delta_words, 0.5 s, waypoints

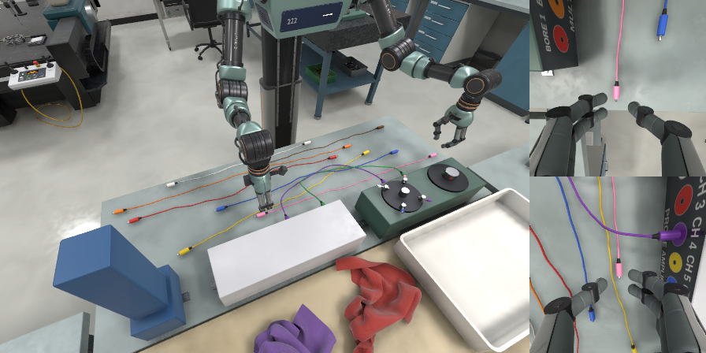R -30 632 438, 1 100 0, 36 -1 -93, 28, tips 0 -23 145, 12 22 147, -12 22 147. L 668 631 704, 0 100 0, -35 0 94, 28, tips 0 23 145, 12 -22 146, -12 -22 147. Base. Camera 1571, -2 76 65, 100 3 0

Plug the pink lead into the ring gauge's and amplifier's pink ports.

R down 40 near 5 open 8t500496500i500504500m500504500 L down 40t500501500i500500500m500500500 B500500500
